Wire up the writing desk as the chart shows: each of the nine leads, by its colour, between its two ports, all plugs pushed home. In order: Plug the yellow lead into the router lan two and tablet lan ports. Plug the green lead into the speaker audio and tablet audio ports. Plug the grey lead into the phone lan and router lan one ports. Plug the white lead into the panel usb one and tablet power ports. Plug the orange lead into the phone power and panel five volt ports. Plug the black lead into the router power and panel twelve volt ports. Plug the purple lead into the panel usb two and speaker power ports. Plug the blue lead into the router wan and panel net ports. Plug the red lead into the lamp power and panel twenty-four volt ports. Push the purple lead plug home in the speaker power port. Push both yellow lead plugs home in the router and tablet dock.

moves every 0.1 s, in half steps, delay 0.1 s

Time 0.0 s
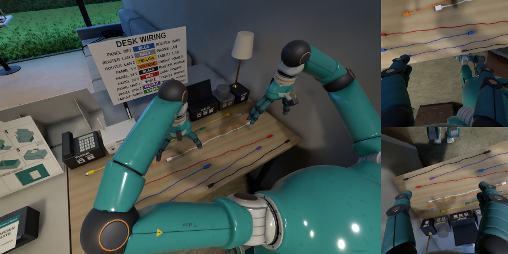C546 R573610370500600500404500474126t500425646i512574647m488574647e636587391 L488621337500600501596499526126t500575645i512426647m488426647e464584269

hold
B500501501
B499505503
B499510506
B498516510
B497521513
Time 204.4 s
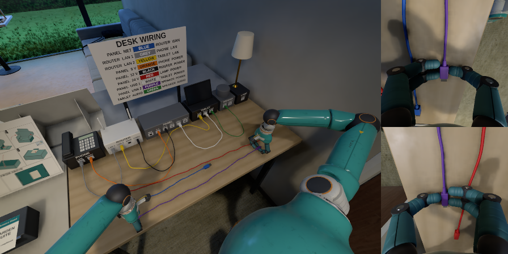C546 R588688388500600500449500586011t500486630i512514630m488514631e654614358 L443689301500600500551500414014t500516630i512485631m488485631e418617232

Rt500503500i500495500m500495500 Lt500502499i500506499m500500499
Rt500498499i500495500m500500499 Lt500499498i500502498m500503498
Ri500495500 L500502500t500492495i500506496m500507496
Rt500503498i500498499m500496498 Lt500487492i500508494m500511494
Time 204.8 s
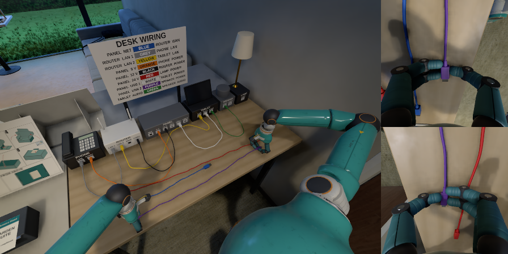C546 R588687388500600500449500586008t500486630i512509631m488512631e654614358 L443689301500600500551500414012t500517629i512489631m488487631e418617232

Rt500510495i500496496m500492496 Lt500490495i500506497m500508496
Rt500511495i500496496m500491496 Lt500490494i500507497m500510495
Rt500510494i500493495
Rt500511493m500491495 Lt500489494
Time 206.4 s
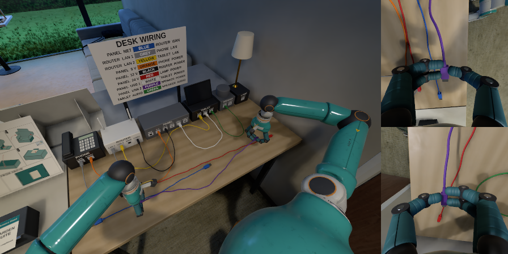C546 R579669391500600500430500571006t500487630i512509631m488511631e650614362 L451666312500600500527500404008t500514629i512490630m488488631e418613242

R448444515500468500500m500486492 L556446571500534500500m500515492
R445444518500466500500 L556450575500534500500
R442446517500466500500 L556452575500534500500
R444446516500468500500 L556452575502534499500
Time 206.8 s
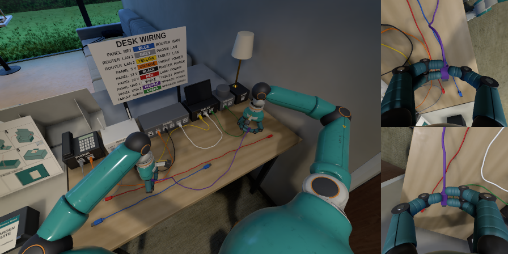C546 R568656394500600500414500551006t500487630i512509631m488511631e638616371 L463654327500600499501499400008t500514629i512490630m488488631e421612264

R447448516500470500500e439488525 L554454569503532500500e543478584
R451452515500472500500e444474516 L548458561501530502500e543462565
R459460512500478500500e455468510 L539466550500522500500e540462548
R469470509501484502500e470472503 L530474538502514499500
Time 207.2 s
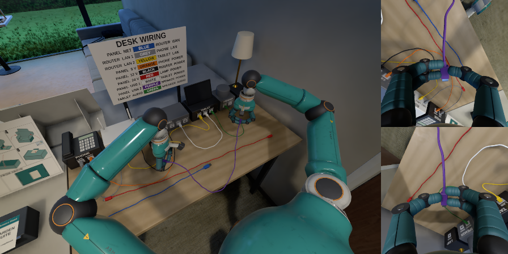C546 R557645397500600500405500532006t500487630i512509631m488511631e625613376 L474645342500600499478499402008t500514629i512490630m488488631e430607282

R482482506 L516488520503508500500
L505496506
hold
hold
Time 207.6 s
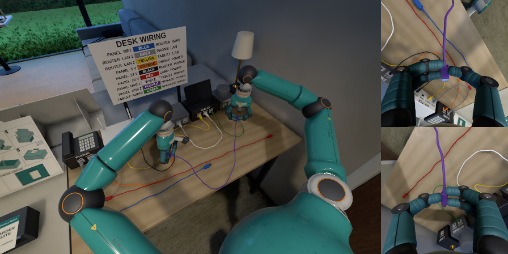C546 R553642398500600500404500527006t500487630i512509631m488511631e620609377 L477642346500600500473500404008t500514629i512490630m488488631e434604287

hold
B501500500
B508497500
B519492500
B532486499
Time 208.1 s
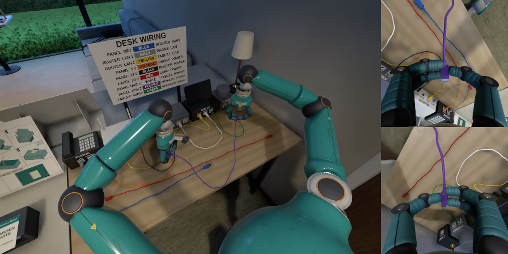C546 R553641400499600501404499527006t500487630i512509631m488511631e620609378 L477642347500600501473501404008t500514629i512490630m488488631e434604288

R499506508499500498500 B543481499
L499504506497500500500 B551478499
B555477499
B554477499
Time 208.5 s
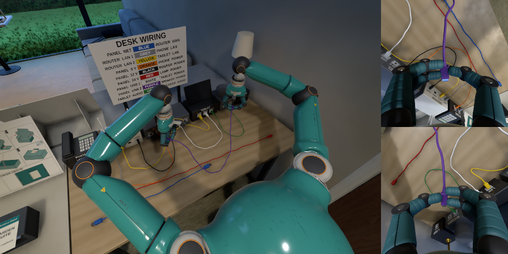C546 R551642422500600500404500527006t500487630i512509631m488511631e618609397 L475642369500600500473500404008t500514629i512490630m488488631e432604307

B550479499
B542482499
B531487499
B519492500
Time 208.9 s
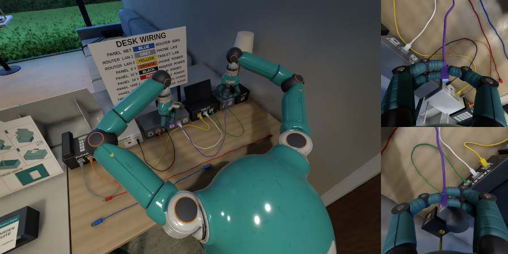C546 R549643445500600500404500527006t500487630i512509631m488511631e615609420 L472643392500600499473499404008t500514629i512490630m488488631e429604332

Rt500514492m500486491
hold
hold
hold
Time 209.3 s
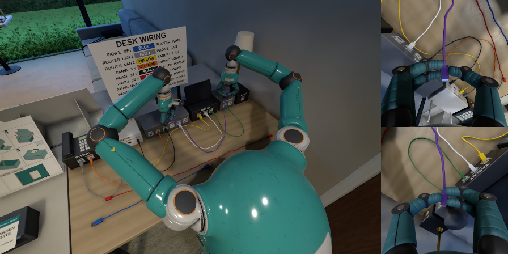C546 R548642447500600500404500527006t500487630i512509631m488511631e615609426 L472642394500600500473500404008t500514629i512490630m488488631e428604337

hold
hold
hold
R511510504500492500500 L512510509500508500500
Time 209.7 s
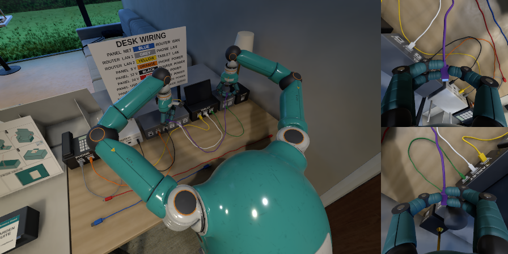C546 R548642447500600500404500527006t500487630i512509631m488511631e615609425 L472642395500600500473500404008t500514629i512490630m488488631e428604337

R523522510501484502500 L525520519500516500500
R532532515501478502500 L535530528500524503500
R537536514501472502500 L542534534500530503500
R538538516501468502500 L544538534500534503500
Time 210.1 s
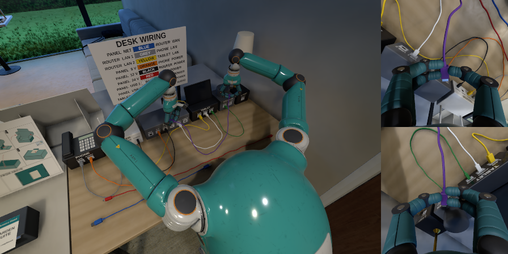C546 R554647450499600501401499515006t500487630i512509631m488511631e619611424 L477647399499600499460499408008t500514629i512491630m488488631e431606341

R541538516501466502500 L546540535500536503500
R541540516500466503500 L546540535501536502500
R541540516500468503500 L544538534502534503500
R539538518501468502500 L544538534502534503500e536512533
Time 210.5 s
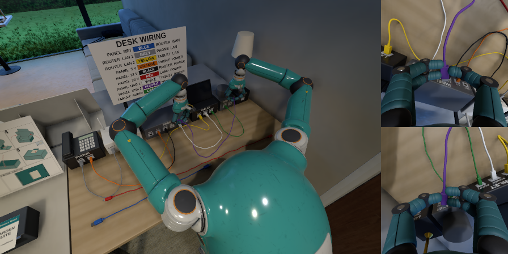C546 R562656453497600501401498489006t500487630i512509631m488511631e628614421 L487656407497600500437498422008t500514629i512491630m488488631e438611351

R536538517501468502500 L546540535501534502500
R533542520501468502500 L538542536501534502500
R527546522500466503500 L533546535502534503500
R516548523500466503500 L519552534502536503500
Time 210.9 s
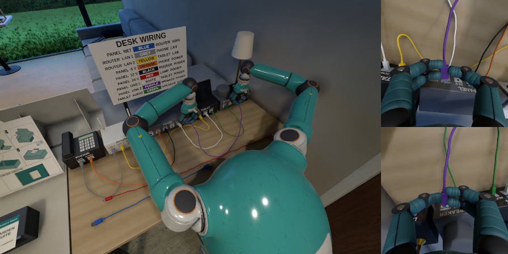C546 R570665457496600501406497465006t500487630i512509631m488511631e634616418 L496665414495600501419497441008t500514629i512491630m488488631e447615358

R504550525501470502500 L505558532502534503500
R491550525501478502500e487512510 L493558531501524502500
R486546524501488502500 L488554527501516502500
R487530523m500485490 L487538523
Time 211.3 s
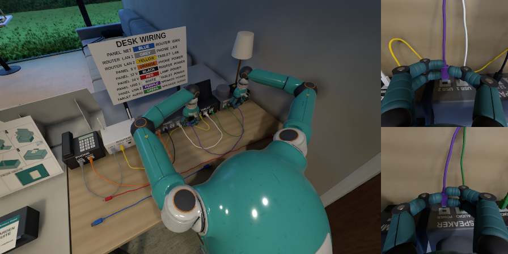C546 R570676463494600500415495448006t500487630i512509631m488511631e634619419 L497677421494600503409496460008t500514629i512491630m488488631e451621362

R491518517500498500500 L489522519
R494506512 L493508511502500499500
R498502504
hold
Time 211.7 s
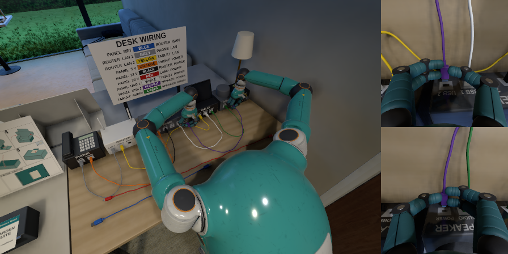C546 R568679466494600500416495446006t500487630i512509631m488511631e631622421 L495681425494600503408496462008t500514629i512491630m488488631e452625363

hold
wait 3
L502500499
hold
hold
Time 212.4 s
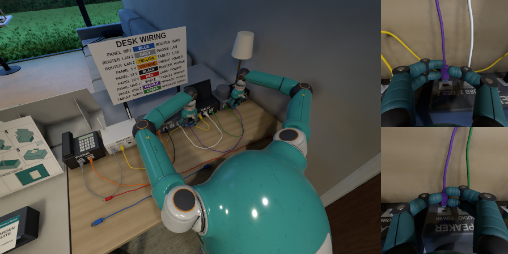C546 R568679466494600500416495446006t500487630i512509631m488511631e631621421 L495681424494600504408496462008t500514629i512491630m488488631e452625363

hold
R497500505503500498500 L497500505
R491502512506502498500 L493498511
R491502515 L493498513501500502500
R494500512502500499500 L493500513
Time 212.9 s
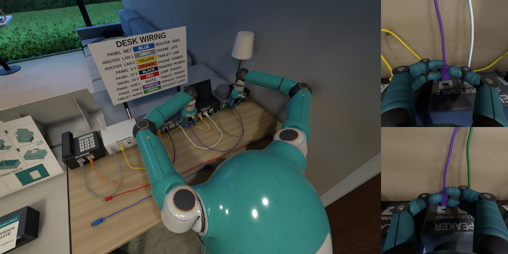C546 R567679467495600502415497447006t500487630i512509631m488511631e630622422 L494681425494600503408496462008t500514629i512491630m488488631e453625363

R494500512 L493500513
R493500511 L493500511
R495500509 L493500508
hold
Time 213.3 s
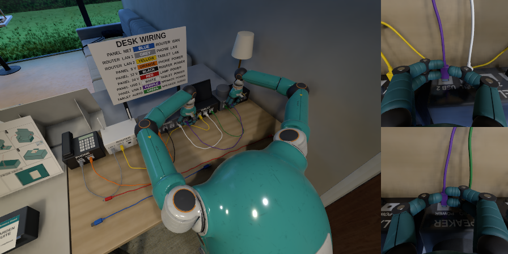C546 R566679469496600503415498447006t500487630i512509631m488511631e628623423 L493681428494600504408495462008t500514630i512491630m488488631e454625364

hold
hold
hold
R495498509 L495500509
R491498515 L491502515
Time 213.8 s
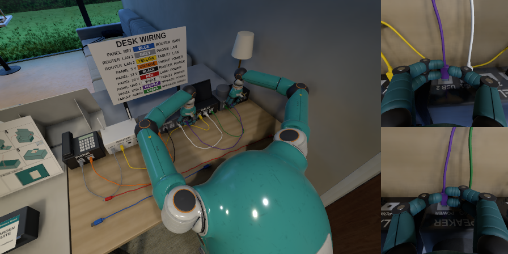C546 R566679470496600503415498447006t500487630i512509631m488511631e628623423 L493681428493600504408495462008t500514630i512491630m488488631e454625364

R491500517 L489502519
R491502515t500514492i500494497m500482488 L488502520
R494502512
hold
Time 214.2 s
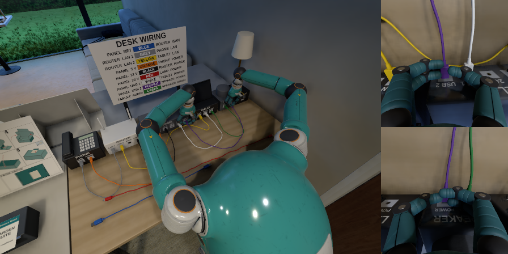C546 R565679471496600503415498447000t500489630i512499625m488512631e626623424 L492681429494600503408495462008t500514630i512490630m488488631e455625364

R500502500 L497502505
R502502493 L500502497
L500502500
R500502497 L497502502
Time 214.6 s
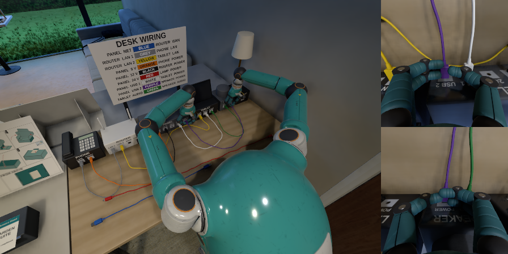C546 R565679471496600504415498447000t500489631i512499625m488512631e627623423 L492681429493600504408495462008t500514630i512491630m488488631e454625364

R500502500
Rt500514492i500497499m500480488
L498502504
hold
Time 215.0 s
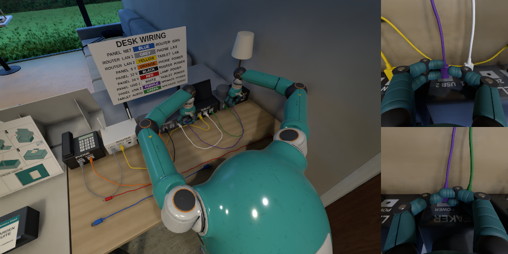C546 R565679471496600503415498447000t500489631i512499625m488512631e626623424 L492681429493600504408495462008t500514630i512491630m488488631e455625364

Rt500511494m500484491
Rt500504498i500499499m500494497 Lt500489493i500507495m500510494
Rt500499500i500501500m500501500 Lt500499498i500497498m500500497
Rt500498500i500503500m500502500 Lt500506501i500490500m500493499
Rt500496500i500504500m500504500 Lt500508501i500489500m500492499
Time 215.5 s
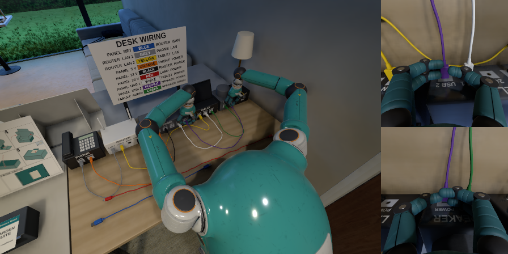C546 R565679471496600503415498447000t500489631i512499626m488512632e626623423 L492681429493600504408495462009t500514629i512490630m488487631e455625364

Rt500495500i500505500m500505500 Lt500508502i500489502m500492500
Rt500491499i500515503m500512499 Lt500506501i500495501m500496500
Rt500493499i500515504m500512499 Li500499500m500499500
Rt500496499i500513504m500511499 Lt500504500i500501500
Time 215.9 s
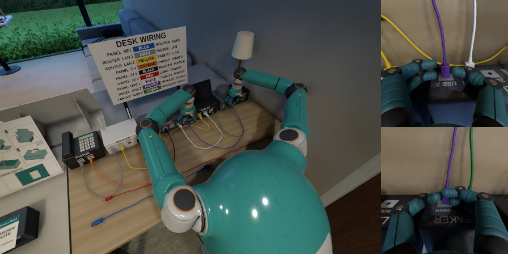C546 R566679471496600503415498447011t500483631i512505626m488516631e627623423 L492681430493600504408495462025t500521630i512479631m488479630e455625364

Rt500499499i500508502m500501500 Lt500503500
Ri500504501
Rm500496501
R500498500m500497500 L499498498t500501501
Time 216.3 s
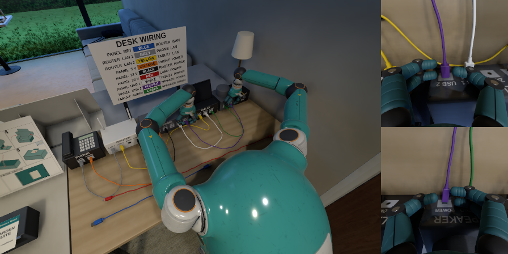C546 R565679471496600503415498447025t500479630i512518630m488524630e627623423 L492681430493600504408495462026t500523629i512480631m488479630e455625364

R499486498m500497500 L500484497e500482500
R500472497 L501466494t500500501
R507458489500506500500m500498500 L506444482500492500500t500498500
R510454480500514500500 L505434468499482498500
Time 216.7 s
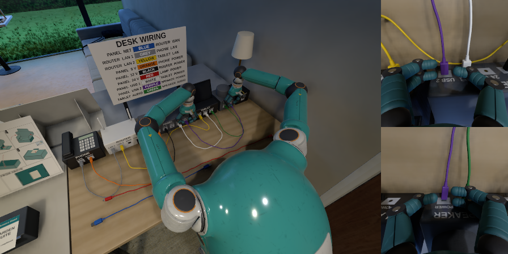C546 R565676471496600503415498447023t500479630i512519630m488520631e627622423 L492677429493600504408495462027t500524629i512480631m488479630e455622364

R503456472500522500500 L484446447500474500500
R494466464500528500500 L456472428500470500500
R484480457500530500500 L440490420499468498500
R477492454499530498500 L436498418497468500500e422494436
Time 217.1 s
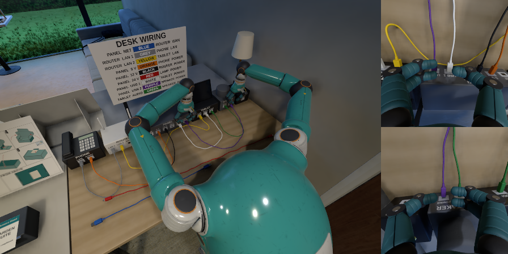C546 R566667465496600504408498460023t500479630i512519630m488519631e630618421 L488667418493600504416496446025t500522629i512480631m488479630e446617358

R473498453499530498500e496492501 L437500420497468500500e428492434
R473500453500530500500 L435500421499466498500e433496431
R473498453500532500500 L435500421499466498500e440492423
R473502453500532500500 L434502419497468500500e444498422
